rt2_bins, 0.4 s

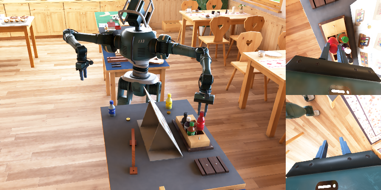R 348 -302 1061, 0 0 -100, 100 1 0, 38. L 521 578 1037, 21 0 -98, 0 -100 0, 24. Base. Camera 1947 680 1904, -84 -28 -47, -32 95 1

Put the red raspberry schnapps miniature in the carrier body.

0 128 128 128 128 128 128 166 127 127 113 128 128 128 255 128 128 128
